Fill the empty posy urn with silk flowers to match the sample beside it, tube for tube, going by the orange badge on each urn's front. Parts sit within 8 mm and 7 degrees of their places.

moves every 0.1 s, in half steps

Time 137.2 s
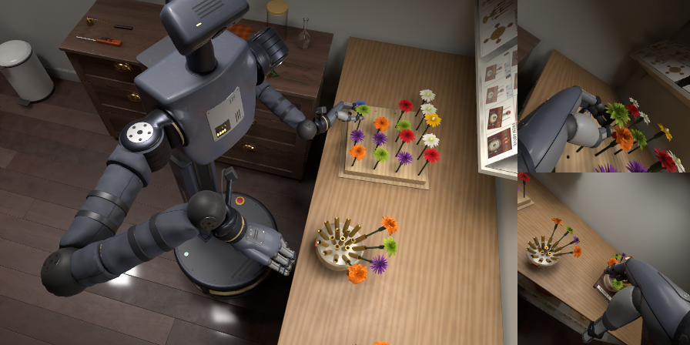C558 R495709324500600500598500480096t515488623i521606624m504606625r487607622l472604602e399686306 L588779484598516486485505401005t515462624i524441625m507443625r490458557l478458552e481755516

L514408479498512496500
L520404464499520494500e523482531
L524408448499528492500e538482535
L526420432499534492500
L526432416499538494500
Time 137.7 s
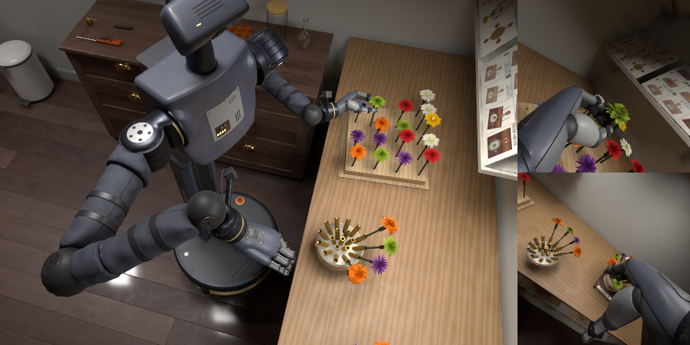C558 R495709324500600500598500480096t515488623i521606624m504606625r487607622l472604602e399686306 L594753470592510462462505408005t515462624i524441625m507443625r490457556l478458551e487750523

L518450399498542496500
L505470386498544498500
L496488379498544502500
L490502378500544504500
L484512377503542506500
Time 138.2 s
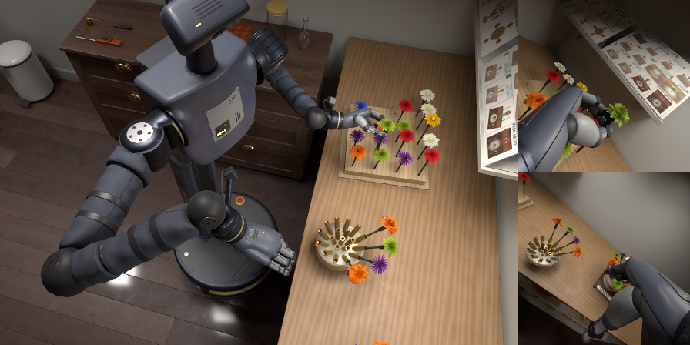C558 R495709324500600500598500480096t515488623i521606624m504606625r487607622l472604602e399686306 L593748438571509430429503429004t515462624i524442625m507444625r490457556l478458551e502752523

L480520377505540507500
L478524377507540507500
L476524376511540507500
L474524376515538506500
L472522378518536504500
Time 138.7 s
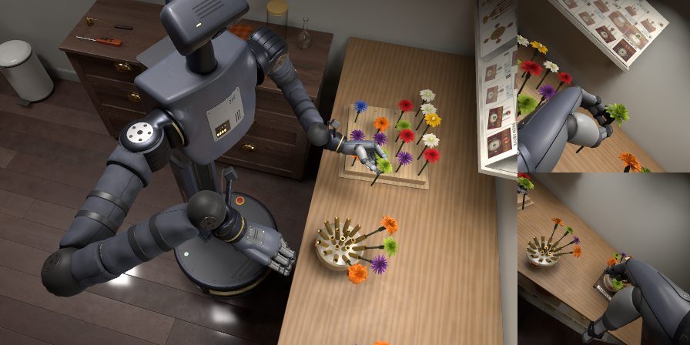C558 R495709324500600499598500480096t515488623i521606624m504606625r487607622l472604602e399686306 L586754404542520411409504458004t515462624i524442625m507444625r490457556l478458551e518757512

L466518377520534502500
L459512379522530502500
L452506378524528499500
L445502379525524497500
L439502382525522495500
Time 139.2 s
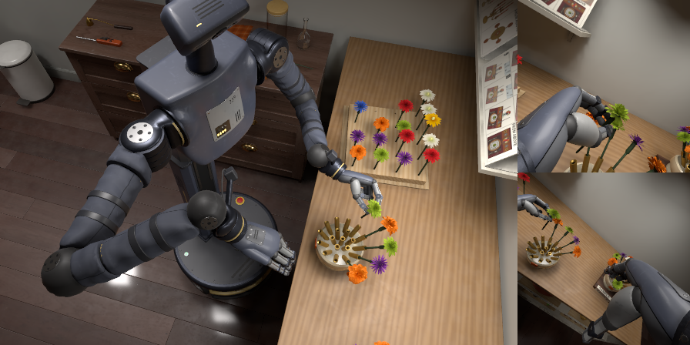C558 R495709324500600499598500480096t515488623i521606624m504606625r487607622l472604602e399686306 L575757375521537409402510481004t515462624i524442625m507444625r490457556l478458551e533761491

L433502386527520493500
L428504389527518491500
L426508393527516489500
L425514399525514489500
L428518409523514489500
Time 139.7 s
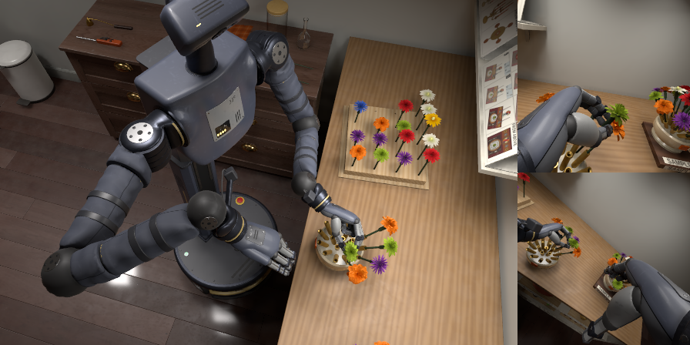C558 R495709324500600500598500480096t515488623i521606624m504606625r487607622l472604602e399686306 L553760343511558419402522502004t515462624i524442625m507444625r490457556l478458551e534764461

L438524427521512490500
L452528446517508494500
L467528468513506495500
L485524488
L496516502502502498500
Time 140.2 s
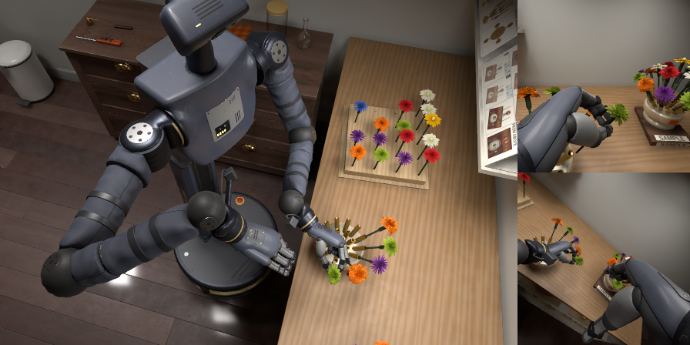C558 R495709324500600500598500480096t515488623i521606624m504606625r487607622l472604602e399686306 L544767333510567426404526511004t515462624i524442625m507444625r490457556l478458551e530763448

hold
hold
hold
hold
L502504502500504496500
L503508506499506492500
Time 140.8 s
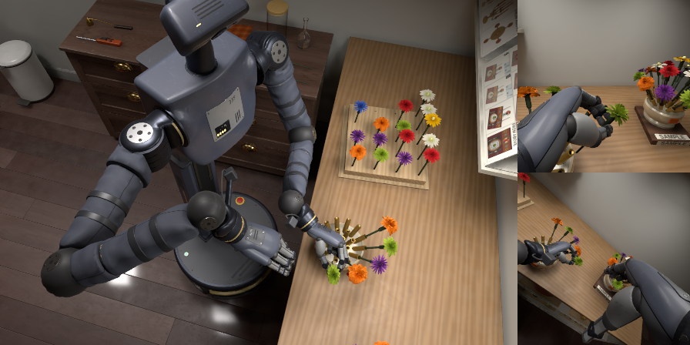C558 R495709324500600500598500480096t515488623i521606624m504606625r487607622l472604602e399686306 L544768333509567426405527512004t515462624i524442625m507444625r490457556l478458551e530763449

L503510508499508490500
L501510508499508492500
L501510506499504494500
L503510506t500492497m499506497
L503508506500500500500
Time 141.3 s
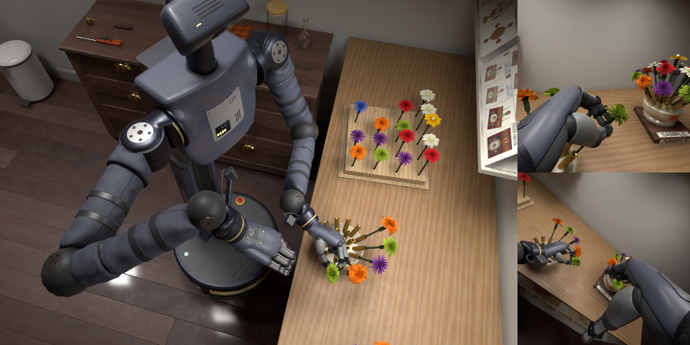C558 R495709324500600500598500480096t515488623i521606624m504606625r487607622l472604602e399686306 L545771335511566425407533516004t515461624i524442625m507444624r490457556l478458551e532763453

L503508506
L503508508
L503510508
L503508506
L503508506
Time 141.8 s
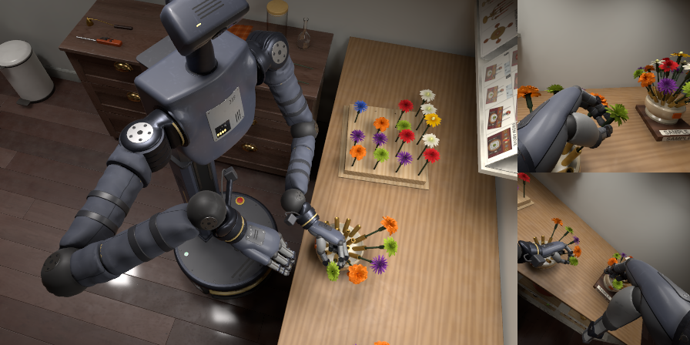C558 R495709324500600500598500480096t515488623i521606624m504606625r487607622l472604602e399686306 L546773337510566425407533516004t515462624i523442625m506444624r490457556l478458551e532764455

L503508506
L501510506
L503510508
L503510508
L503508506
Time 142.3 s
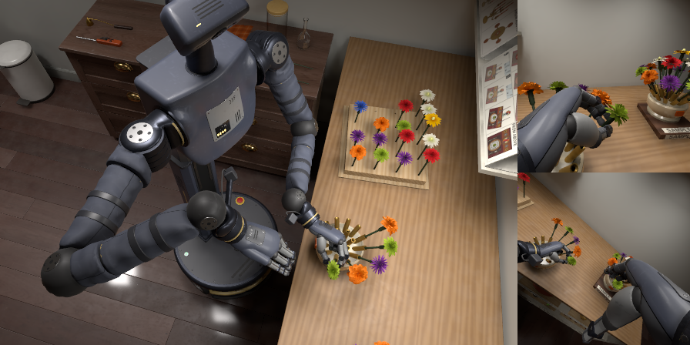C558 R495709324500600500598500480096t515488623i521606624m504606625r487607622l472604602e399686306 L546776339510566425407533516004t515462624i523442625m506444624r490457556l478458551e532764458

L503508506
L503508506
L501508506
hold
hold
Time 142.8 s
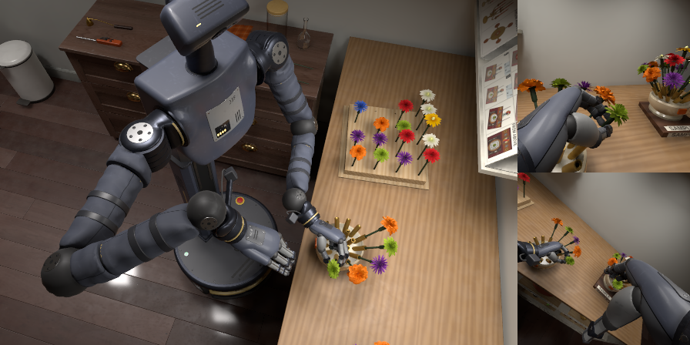C558 R495709324500600500598500480096t515488623i521606624m504606625r487607622l472604602e399686306 L547778340510566425407533516004t515462624i523442625m506444624r490457556l478458551e532764459

hold
Lt500495499i500502500m500503499
Lt500499500i500501500m500501500
Lt500501500i500499500m500499500
Lt500502500i500497500m500497500
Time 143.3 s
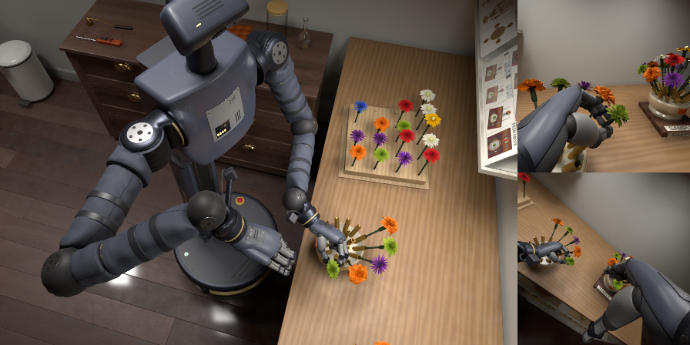C558 R495709324500600500598500480096t515488623i521606624m504606625r487607622l472604602e399686306 L547778340510566426407533516006t515463624i524441625m506443625r490457556l478458551e532764459

Lt500503500i500495500m500496500
Lt500506500i500494500m500494500r500501502l500501501
Lt500506500i500497500m500495500r500501504l500501504
Lm500496500l500501503
Lr500501506l501501505
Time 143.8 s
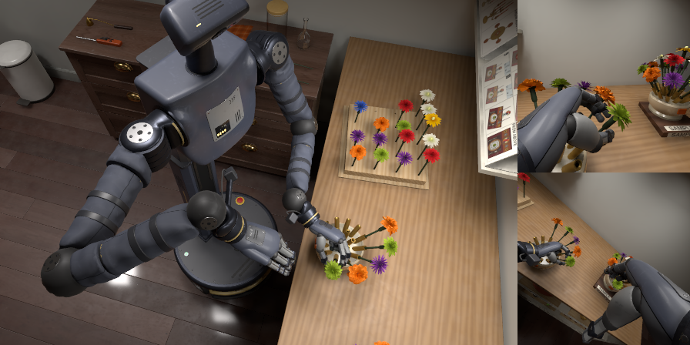C558 R495709324500600500598500480096t515488623i521606624m504606625r487607622l472604602e399686306 L547778340510566425407533516018t515470624i524436625m506436625r490458559l478460554e532764459

Li500499500
L502498504t500505500i500496500m500496500r500501505l500500503
L500494514r500500502l500500502
L501488526r500500502l500500502
L499478540
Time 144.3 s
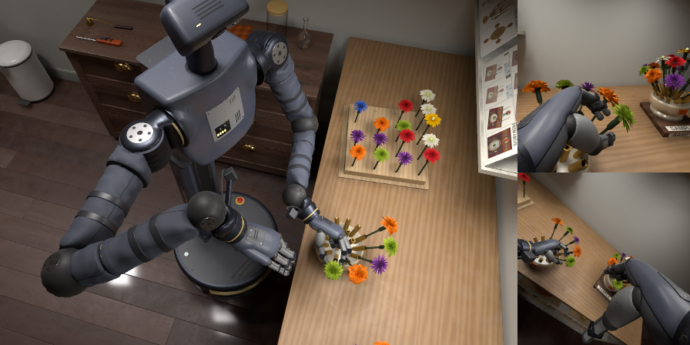C558 R495709324500600500598500480096t515488623i521606624m504606625r487607622l472604602e399686306 L547776344510566425407533516028t514475624i524432625m506432625r490459565l478460559e533764462

L500470550
L502470553498500502500
L512474558493498505500l501501501
L529480568486496513500
L547488582478494518500
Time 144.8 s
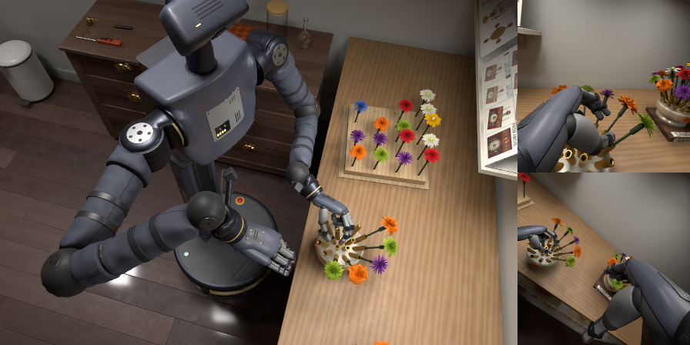C558 R495709324500600500598500480096t515488623i521606624m504606625r487607622l472604602e399686306 L550769358508562422405530513028t514475624i524432625m506432625r490459566l479461560e536763477

L559496599471488523500
L560500613467482522500
L549502620466478518500
L536504623466472512500
L526506624469466509500
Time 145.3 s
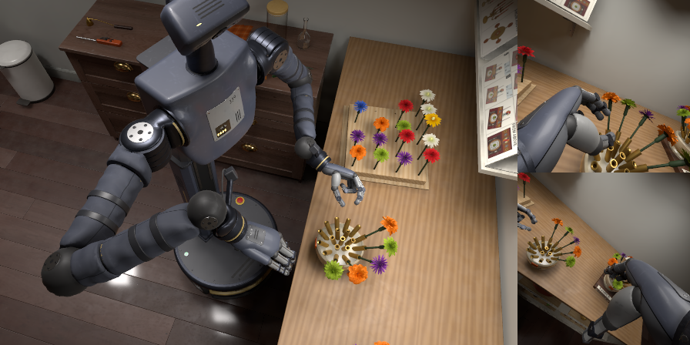C558 R495709324500600500598500480096t515488623i521606624m504606625r487607622l472604602e399686306 L564768391517537409402513487028t514475624i524432625m506432625r490459566l479461560e530755508

L518508627473460505500
L510510628478456501500
L501512629482454498500
L493514628484452496500
L488518625487452494500
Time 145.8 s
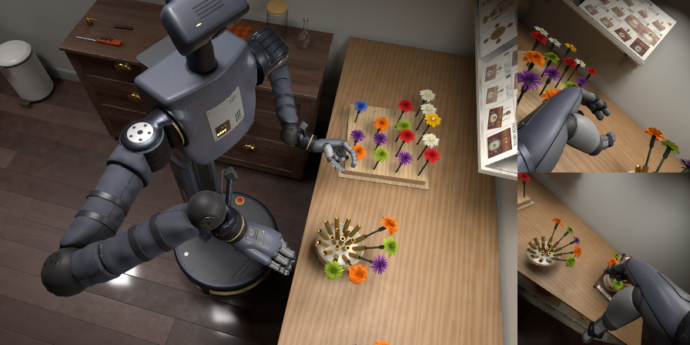C558 R495709324500600500598500480096t515488623i521606624m504606625r487607622l472604602e399686306 L566770425551521417414507449028t514475624i524432625m506432625r490459566l479461560e510748526

L484524625491450493500
L488534621493450493500e436486515
L495550616495452493500
L504562607496456496500
L511570598496460498500
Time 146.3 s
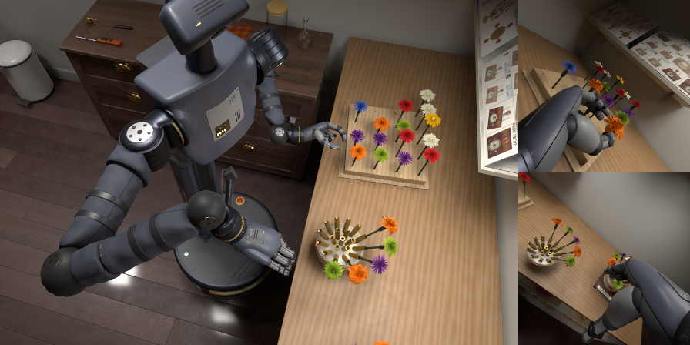C558 R495709324500600500598500480096t515488623i521606624m504606625r487607622l472604602e399686306 L565780454579514440439508421028t514475624i524432625m506432625r490459566l479461560e494744530

L517568584498464498500
L517558566498470498500
L513544546500478498500
L509530529500486500500
L504518517
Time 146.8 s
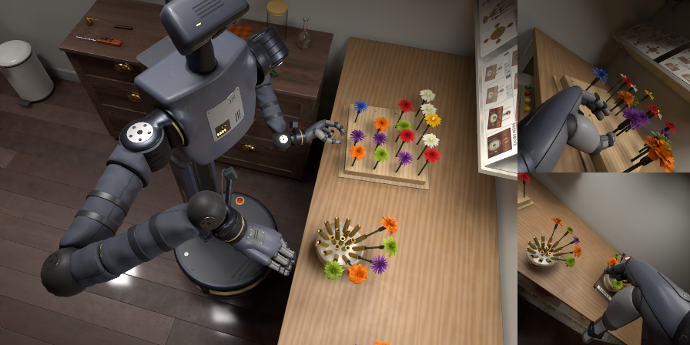C558 R495709324500600500598500480096t515488623i521606624m504606625r487607622l472604602e399686306 L570793471591511460459508409028t514475624i524432625m506432625r490459566l479461560e489749525

L503506508500496500500
L502500502500498500500
hold
hold
L511500495
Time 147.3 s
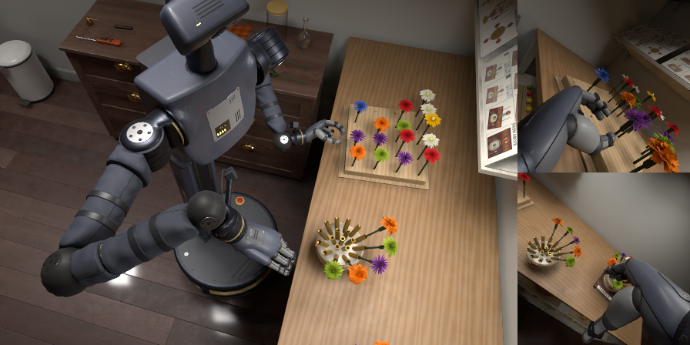C558 R495709324500600500598500480096t515488623i521606624m504606625r487607622l472604602e399686306 L570794472591511461460507409028t514475624i524432625m506432625r490459566l479461560e489749525

L525500493
L538500486e527512491
L544500483
L544500481
L538498484
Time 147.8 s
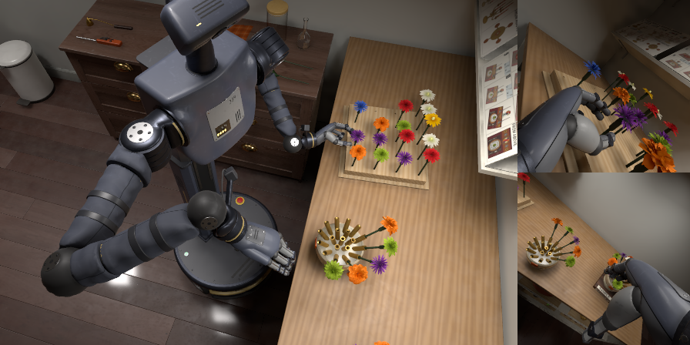C558 R495709324500600500598500480096t515488623i521606624m504606625r487607622l472604602e399686306 L581794468591511461460507409028t514475624i524432625m506432625r490459566l479461560e495752522

L525496489
L515494494
L506496497
hold
hold
Lt501496500i500502500m500503500
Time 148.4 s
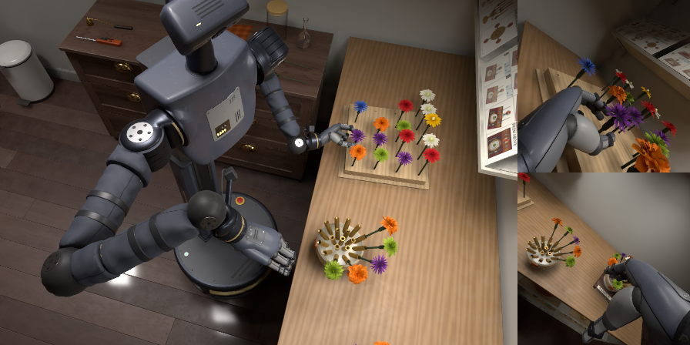C558 R495709324500600500598500480096t515488623i521606624m504606625r487607622l472604602e399686306 L583793466591511461460507409028t514475624i524432625m506432625r490459566l479461560e497753521

Li500503500m500504500
Lt500496500
Lt500496500i500503500m500504500
Li500503500m500504500
Lt500497500i500503500
